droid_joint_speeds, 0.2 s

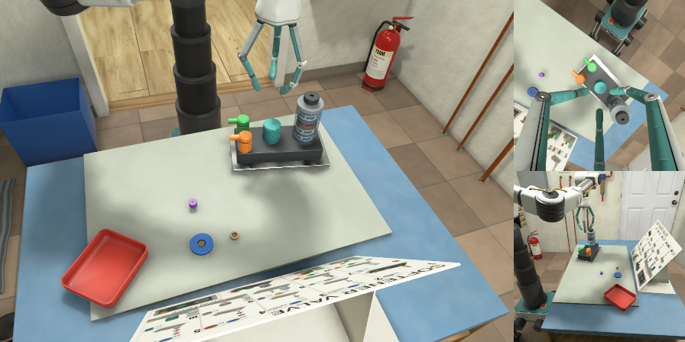R joints 72 11 -73 90 -108 103 159, 454 94 1018, 0 0 -100, -9 100 0, 47, tips 0 -29 199, 26 15 200, -26 15 200. Torso joints 463. Base. Camera 1054 -147 1484, -61 23 -76, 30 95 5

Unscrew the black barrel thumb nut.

[0.07, -0.37, -0.03, -0.44, -0.06, -0.05, -0.09, 0.73, 0.000, 0.000, 0.000, 0.000, 0.000, 0.000, 0.000, 0.000, 0.000, 0.000, 0.000, 0.000, 0.00]
